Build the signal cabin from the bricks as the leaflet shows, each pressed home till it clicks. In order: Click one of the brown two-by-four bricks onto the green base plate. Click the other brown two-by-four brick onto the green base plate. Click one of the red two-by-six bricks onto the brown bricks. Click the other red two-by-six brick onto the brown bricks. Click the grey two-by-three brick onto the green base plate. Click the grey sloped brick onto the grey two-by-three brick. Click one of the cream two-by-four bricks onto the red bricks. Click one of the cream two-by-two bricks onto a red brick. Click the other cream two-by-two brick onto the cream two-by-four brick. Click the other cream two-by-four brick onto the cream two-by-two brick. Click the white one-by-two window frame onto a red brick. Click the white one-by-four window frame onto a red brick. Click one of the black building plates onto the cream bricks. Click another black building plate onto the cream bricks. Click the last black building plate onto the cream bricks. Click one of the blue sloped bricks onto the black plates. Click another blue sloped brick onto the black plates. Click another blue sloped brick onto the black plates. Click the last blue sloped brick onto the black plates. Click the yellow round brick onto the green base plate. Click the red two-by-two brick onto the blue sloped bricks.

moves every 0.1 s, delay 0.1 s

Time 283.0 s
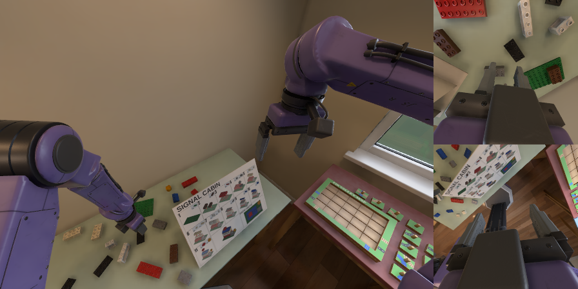C541 R542565316500600500599500512094e611533274 L423670307500600501408500538039e437536287

L569519458499457500500
L568522464499462500500
L562523473500468499500e497522514
L551522481500478499500e496524514
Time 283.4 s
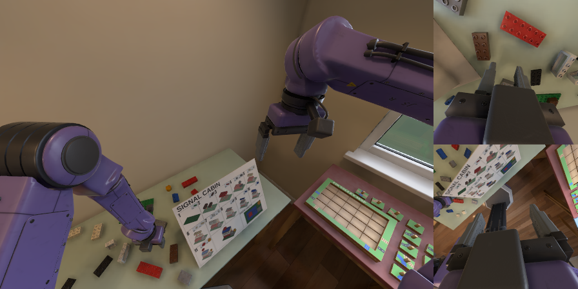C541 R542565316500600500599500512094e611533274 L444676295499600500400499494039e443537288

L539518489500487499500e498522512
L525512494e501515508
hold
hold
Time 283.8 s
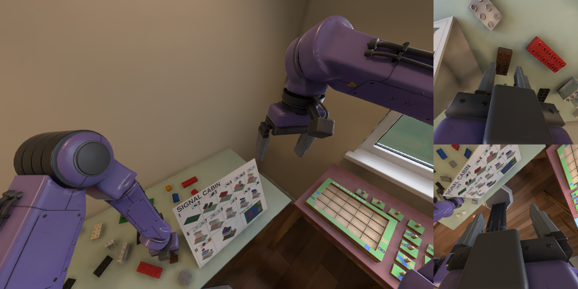C541 R542565316500600500599500512094e611533273 L456682291500600500402500479039e443543291

L502501500
hold
hold
L500510502500501500500
L501518503500502500500
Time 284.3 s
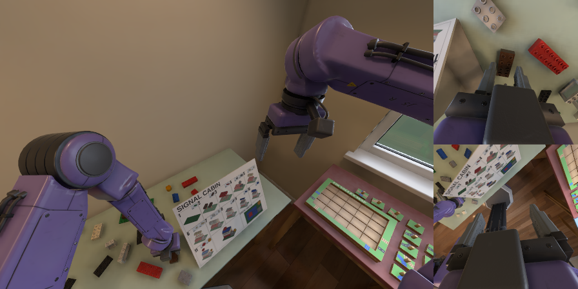C541 R542565316500600500599500512094e611533274 L457682291500600500402500479039e443544292

L500523503
L500522503
L500516502
hold
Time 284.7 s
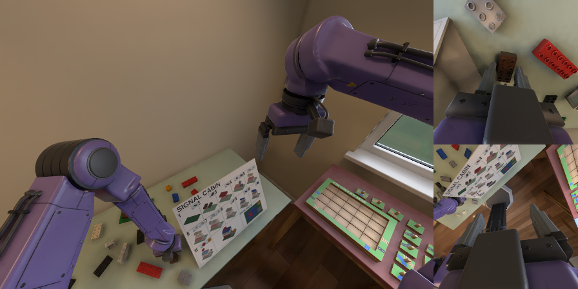C541 R542565316500600500599500512094e611533273 L457689291500600500402500480039e441550295

L500503500
hold
hold
hold
L500500500500500500461
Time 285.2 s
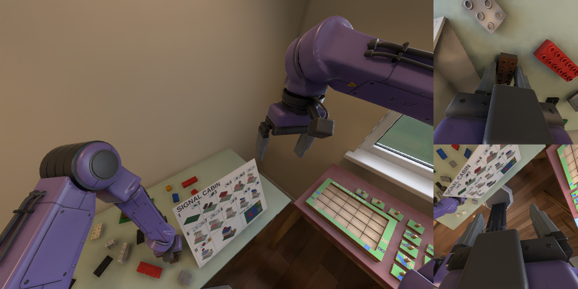C541 R542565316500600500599500512094e611533274 L457690292500600500402500480039e440553296

hold
hold
hold
L499498500500501500500
L494492500500505500500
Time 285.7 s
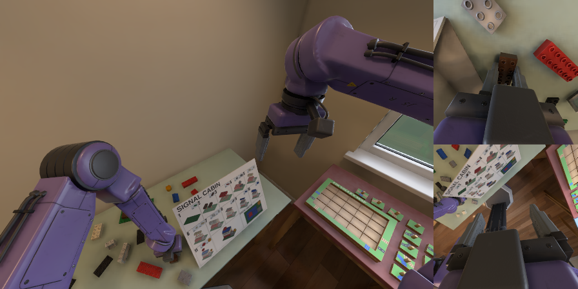C541 R542565316500600500599500512094e611533274 L457690292500600500402500480030e440553296

L487484501500510500500
L475479503500522500500
L463477506500533500500
L456477507500541500500
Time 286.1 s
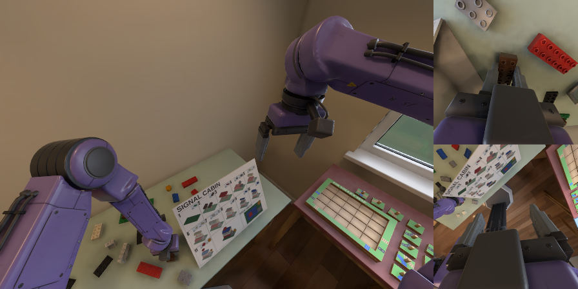C541 R542565316500600500599500512094e611533274 L454686292500600500401500490030e440549294

L454477509500545500500
L457477511500547501500
L460477514500548501500
L465477518500548501500
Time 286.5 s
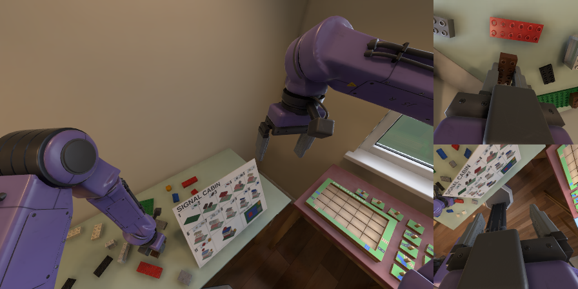C541 R542565316500600500599500512094e611533274 L441679295501600500406500535030e437541290

L469478522500548500500
L473480527500548500500
L476484531500548500500
L477488533500547501500
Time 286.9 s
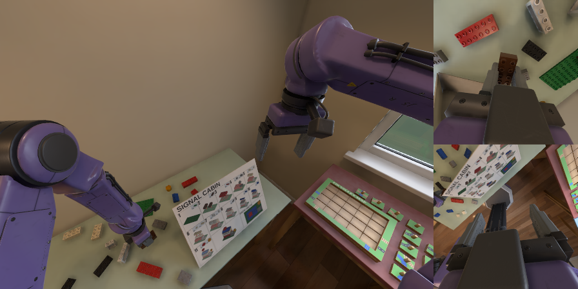C541 R542565316500600500599500512094e611533274 L430672301500600500436500577030e435535286

L477492534500547501500e483502499
L476495535500547501500
L476497535500548500500
L475500535500548500500
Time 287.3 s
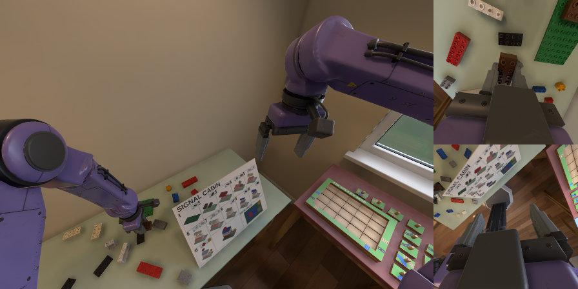C541 R542565316500600500599500512094e611533274 L423669311500600500483500598030e431535285

L474502535500547500500
L473504535501547500500
L472507535501547501500
L472511535501548501500
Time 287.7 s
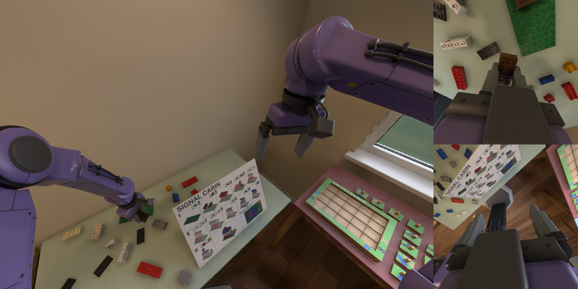C541 R542565316500600500599500512094e611533274 L415669322500600500534500594030e422539286

L472515535501548501500
L473523533500548500500
L475530530500546500500
L480535522500541500500
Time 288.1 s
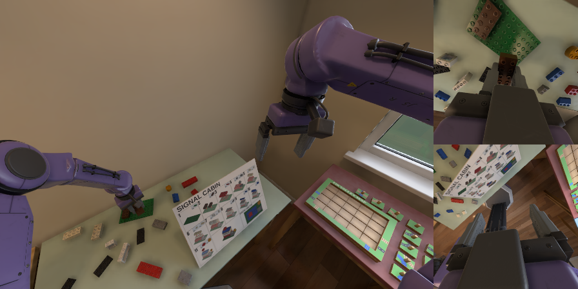C541 R542565316500600500599500512094e611533274 L407674333500600500576500565030e412549287

L487534515501533500500
L493525507501522500500
L498514503501512500500
hold
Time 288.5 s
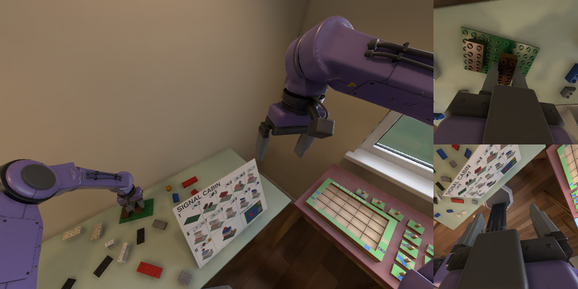C541 R542565316500600500599500512094e612533273 L402684339500600500595500531030e406562289

hold
hold
hold
L499503500
L499505501
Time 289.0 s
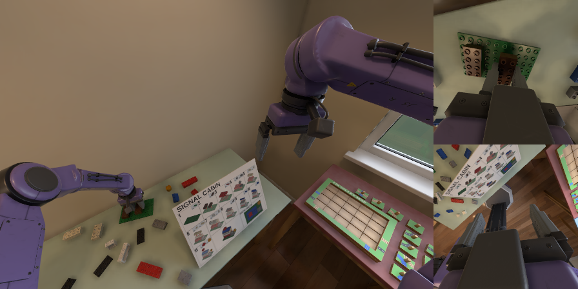C541 R542565316500600500599500512094e611533274 L402685339500600500597500526030e406563289

L499507501
L500507501
L500505500
hold
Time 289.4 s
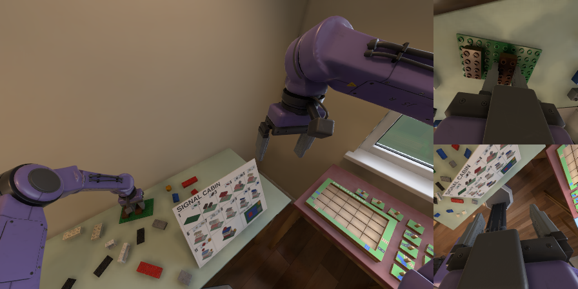C541 R542565316500600500599500512094e611533274 L401687340500600500596500526030e406565289

hold
L500505500
L500508500
L500512500
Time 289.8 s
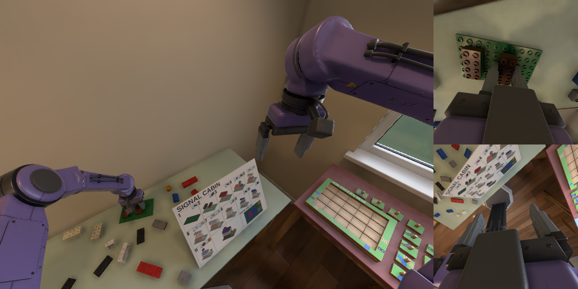C541 R542565316500600500599500512094e611533274 L401688340500600500596500526030e406566290

L500516500
L500516500
hold
L500509500
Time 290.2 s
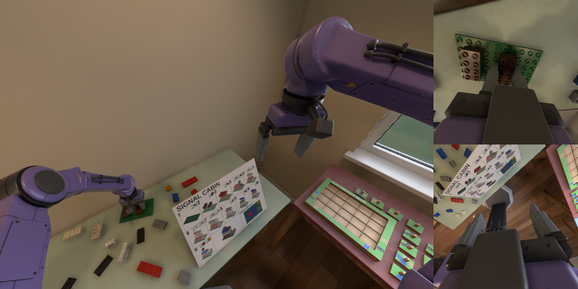C541 R542566316499600500599501512094e611533275 L401689341500600501597500526030e405567291

L500505500
L500503500
L500502500
hold
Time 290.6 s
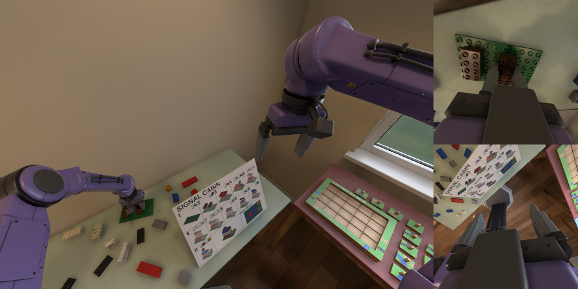C541 R542565316500600500599500512094e611533274 L401688340500600501596500526030e406566290

hold
hold
L500500500500500500500
hold
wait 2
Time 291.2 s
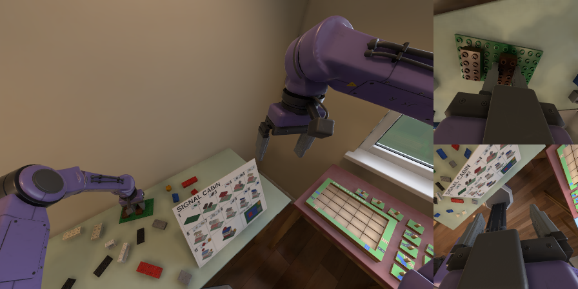C541 R542565316500600500599500512094e611533274 L401688340500600501596500526030e406566290

L500500500500500500519
hold
hold
hold
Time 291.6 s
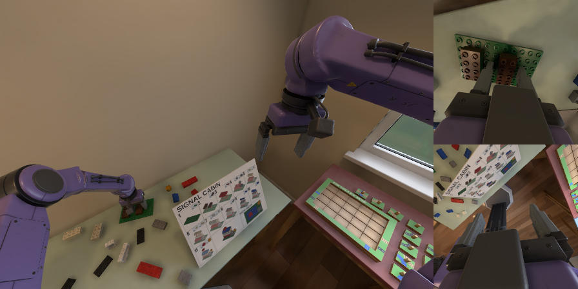C541 R542565316500600500599500512094e611533274 L401688340500600501596500526049e406566290

hold
L500493500
L500483499499502500500
L501469498499510500500
L503458497499521500500
L505456504500531500500
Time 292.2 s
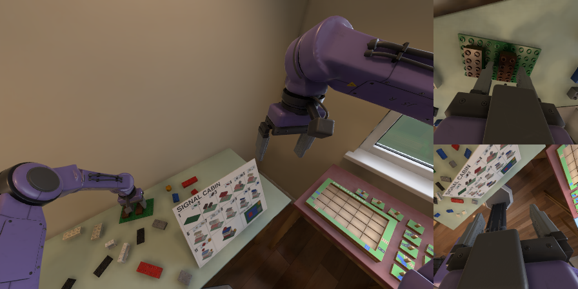C541 R542565316500600500599500512094e611533273 L401684340500600500597500524049e406563289

L505460514500536500500
L505475523500534500500
L504490526500527500500
L503500520499518500500
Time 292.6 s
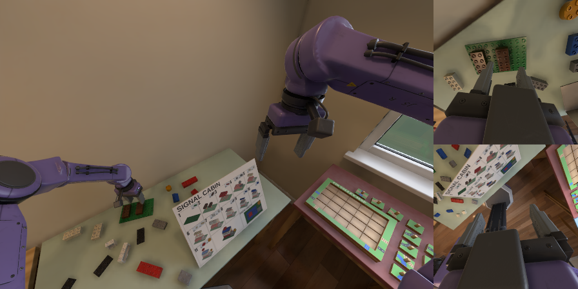C541 R542565316500600500599500512094e611533274 L403672343500600500599500490049e404556286

hold
L501502505
hold
hold
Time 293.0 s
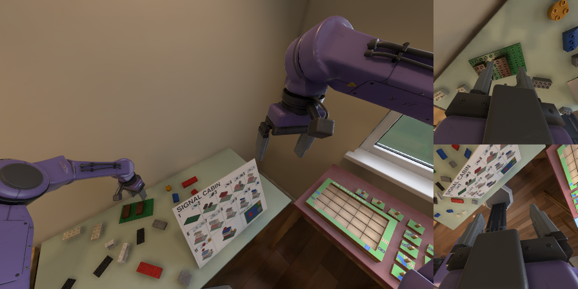C541 R542565316500600500599500512094e611533273 L404672348500600499597500475049e404559287

hold
hold
B500500493
B500500479
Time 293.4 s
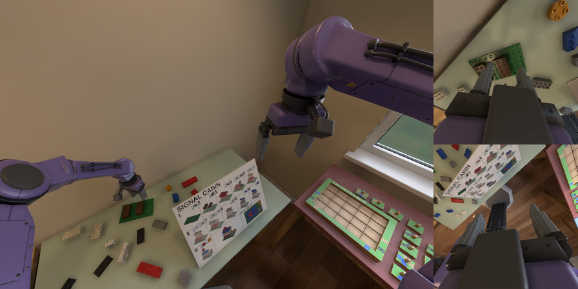C541 R542565316500600500599500512094e611533274 L404672348500600500597500474049e404560287

L501499500 B500500461
R503500499 L502499501 B500500446
L503499501 B500500436
L503499501 B500500431
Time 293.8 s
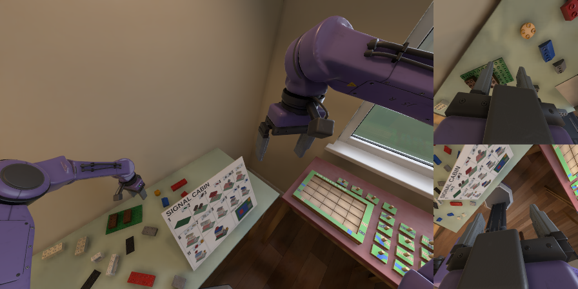C541 R542565316500600500599500512094e610533276 L404672348500600500597500474049e403559284

B500500432
B500500438
B500500450
B500500465
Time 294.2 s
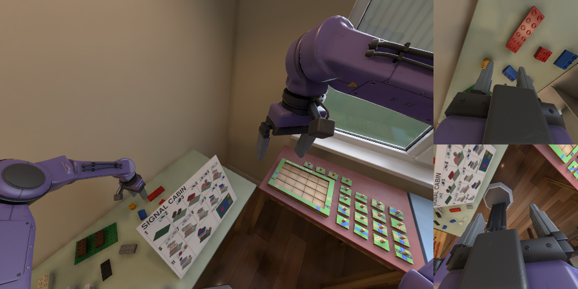C541 R542565316500600500599501512094e610533275 L404672348500600499597500474049e403560285

L498500500 B500500482
R498500500 L497501499
hold
R498500500
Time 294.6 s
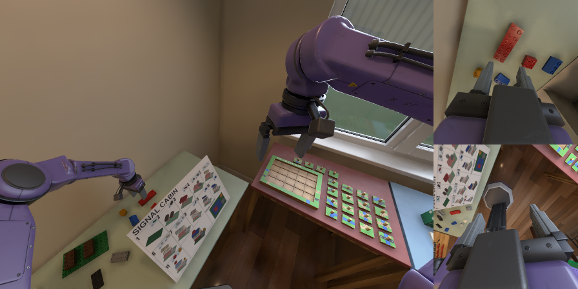C541 R542566316500600500599501512094e611533273 L404672348500600499597500474049e404560287

hold
hold
hold
hold
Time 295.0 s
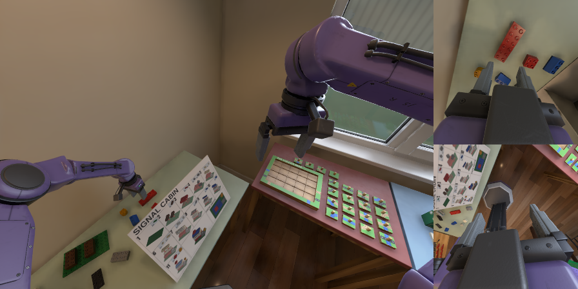C541 R542566316500600500599500512094e611533274 L404672348500600500597500474049e404560287

hold
L500503507500506500500
L502507514500513500500
L504515520500522500500
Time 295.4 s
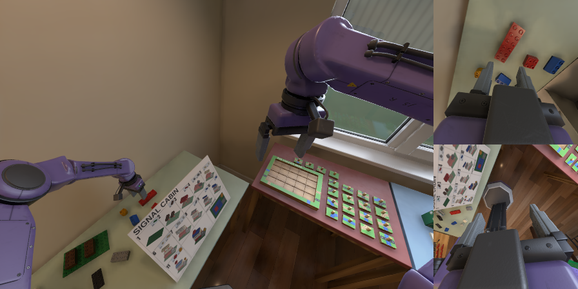C541 R542566316500600500599500512094e611533274 L404672349500600500596500472049e404560287

L505522522500527500500
L504526517500525500500
L501525510501519500500
L500518504501512500500
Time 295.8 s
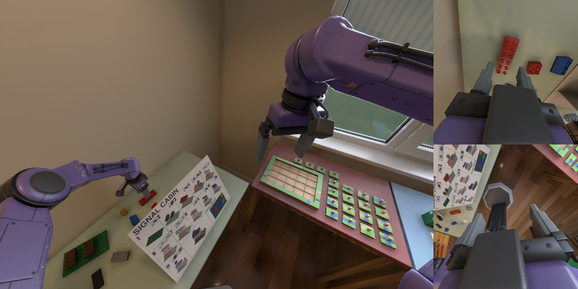C541 R542566316500600500599500512094e611533273 L405679355500600499585500448049e406569290

hold
hold
hold
hold
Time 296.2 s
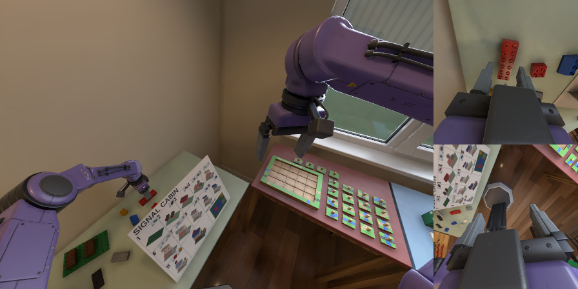C541 R542566316500600500599500512094e611533274 L405682356500600500581500442049e407574291

L501509501
L502518501
L503523501
L502522501
L501515501
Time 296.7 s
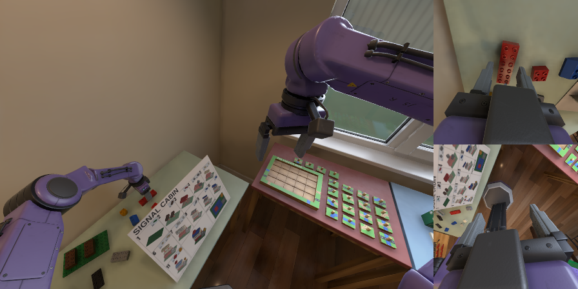C541 R542566316500600500599500512094e611533274 L405686356500600500581500442049e408577292

hold
hold
hold
L500500499
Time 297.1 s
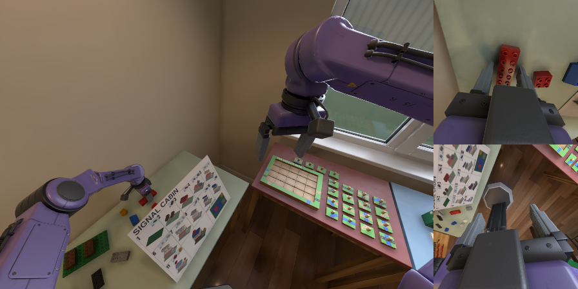C541 R542566316500600500599500512094e611533274 L406690356500600500581500442049e409581292

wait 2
L500500500500500500460
L500500500500500500460
L500500500500500500462
hold
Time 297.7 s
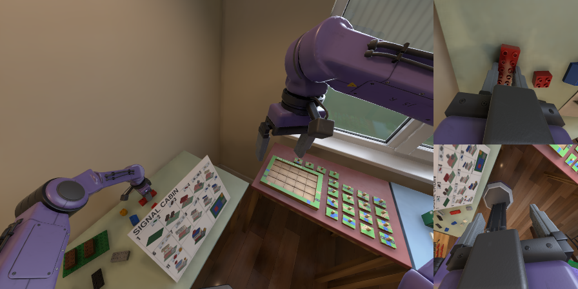C541 R542566316500600500599500512094e611533274 L406690356500600500581500442030e409581292

L500498500
L500490499500502500500
L501479496500504500500
L504467486500513500500
L508460473500521500500
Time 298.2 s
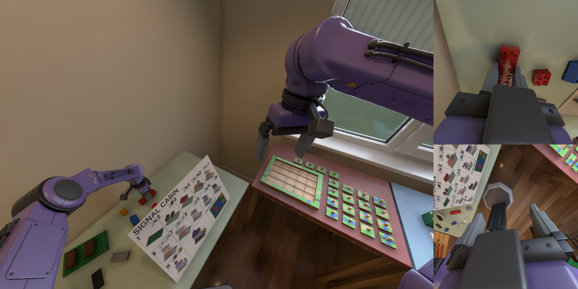C541 R542566316500600500599500512094e611533273 L406689356500600500581500441030e408578292

L509460461500528499500e473447476
L508466452499529499500e473451472
L507475454499523499500e477461473
L505484461499515500500e484472479
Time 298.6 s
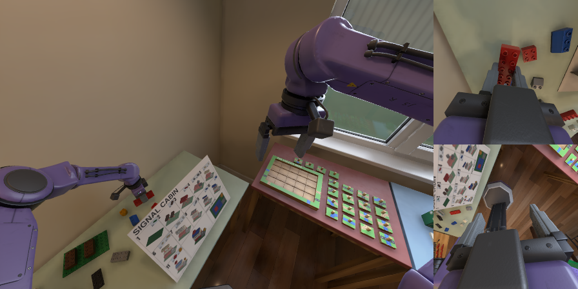C541 R542566316500600500599500512094e611533274 L407676346500600501563501423030e401562286

L503492474e491483487
hold
hold
hold
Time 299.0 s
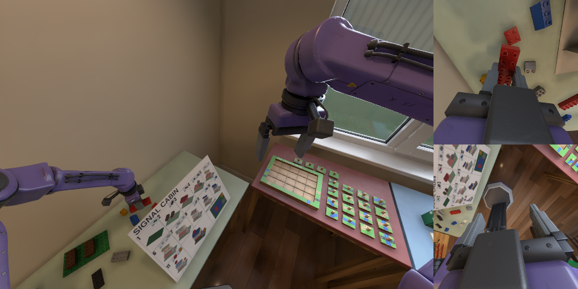C541 R542566316500600500599500512094e611533274 L409672336500600500553500415030e397555281

hold
hold
B500500504
B500500516
B500500534
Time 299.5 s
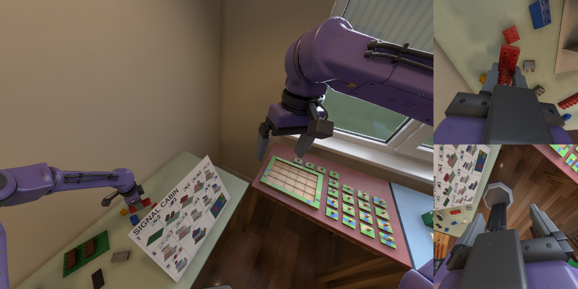C541 R542566316500600500599500512094e611533274 L409672336500600500553500415030e397555281

R498500500 L498500499 B500500551
B500500563
R496499500 B500500569
L499500499 B500500569
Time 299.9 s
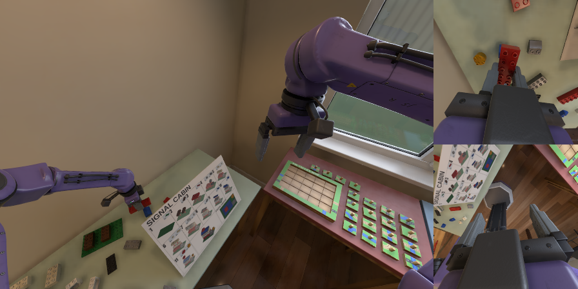C541 R542566316499600500599501512094e611533273 L409672336500600500553500415030e397555280

B500500563
B500500553
B500500538
R502500500 B500500520
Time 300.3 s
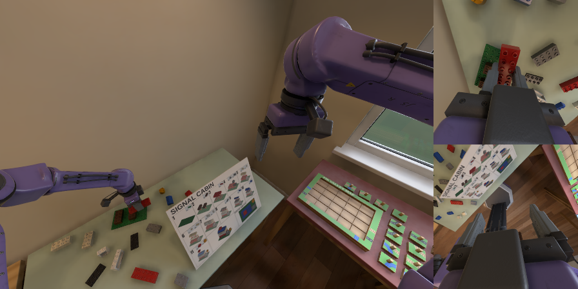C541 R542566316500600500599500512094e610533276 L409672335500600500553500415030e396555278

L502499501
R503500499
hold
hold
